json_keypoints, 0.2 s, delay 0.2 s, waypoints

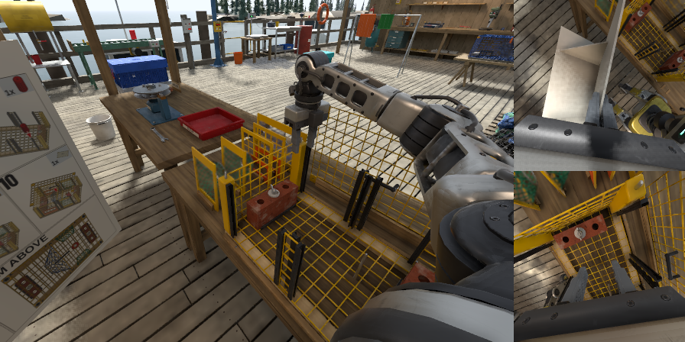R 450 -516 1041, -1 -3 -100, -16 -99 3, 44. L 362 128 1300, 19 -29 -94, -83 -56 0, 3. Base. Head -40 36. Camera 107 -56 1357, 62 -52 -59, -64 -77 0
{"right": {"points": [450.5, -512.7, 1160.8, 454.7, -484.5, 1039.8, 444.6, -548.0, 1041.8]}, "left": {"points": [339.4, 162.2, 1413.3, 352.3, 121.6, 1300.5, 371.1, 134.2, 1300.4]}, "base": [0.0, 0.0, 0.000], "head": [-0.698, 0.628]}

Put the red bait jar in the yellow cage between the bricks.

{"right": {"points": [450.5, -512.7, 1160.5, 454.7, -484.5, 1039.5, 444.6, -548.0, 1041.5]}, "left": {"points": [337.6, 162.1, 1413.8, 353.2, 122.2, 1301.2, 369.8, 133.7, 1301.3]}, "base": [-2.5, 0.0, 0.000]}
